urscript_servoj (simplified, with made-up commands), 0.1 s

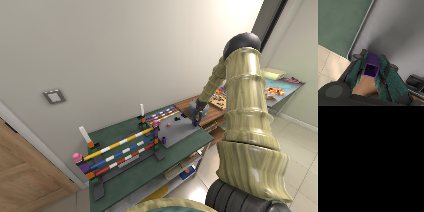R joints 136 39 -26 97 -12 -28 41, 577 -713 46, 1 0 -100, 97 25 1, 26. Torso joints 678. Base. Camera 126 -46 744, 71 -42 -57, -51 -86 0
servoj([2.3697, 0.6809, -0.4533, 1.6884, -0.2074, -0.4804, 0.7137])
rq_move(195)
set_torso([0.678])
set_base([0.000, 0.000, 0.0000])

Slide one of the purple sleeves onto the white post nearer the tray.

servoj([2.3645, 0.6729, -0.4541, 1.6882, -0.2071, -0.4795, 0.7186])
rq_move(213)
set_base([0.000, 0.000, 0.0002])
